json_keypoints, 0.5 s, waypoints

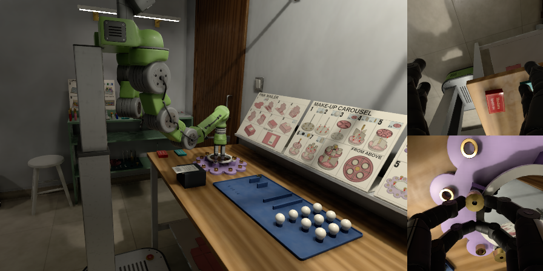R 515 41 65, 0 0 -100, 41 91 0, 19, tips 18 -18 146, 18 17 146, -18 5 141, -18 -5 141. L 270 564 150, 0 0 -100, 95 -31 0, 126, tips 18 74 147, 18 -74 147, -18 -74 147, -18 74 147. Base. Camera -130 -1120 539, 41 88 -25, 91 -42 4
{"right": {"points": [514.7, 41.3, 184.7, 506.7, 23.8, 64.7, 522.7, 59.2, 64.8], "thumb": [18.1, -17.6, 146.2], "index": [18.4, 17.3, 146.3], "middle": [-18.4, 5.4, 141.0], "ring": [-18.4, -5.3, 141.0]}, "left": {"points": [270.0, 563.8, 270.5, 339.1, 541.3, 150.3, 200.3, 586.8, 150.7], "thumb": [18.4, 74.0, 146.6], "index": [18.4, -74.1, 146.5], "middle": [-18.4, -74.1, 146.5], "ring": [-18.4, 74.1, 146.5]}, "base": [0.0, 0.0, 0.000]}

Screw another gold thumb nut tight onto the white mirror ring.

{"right": {"points": [497.9, 31.2, 186.0, 486.0, 31.5, 66.0, 509.9, 30.6, 66.0], "thumb": [18.2, 3.8, 136.7], "index": [18.4, -13.5, 131.0], "middle": [-18.4, -9.8, 133.1], "ring": [-18.4, 9.8, 133.1]}, "left": {"points": [269.7, 563.4, 270.7, 338.9, 541.1, 150.5, 200.0, 586.6, 150.9]}}
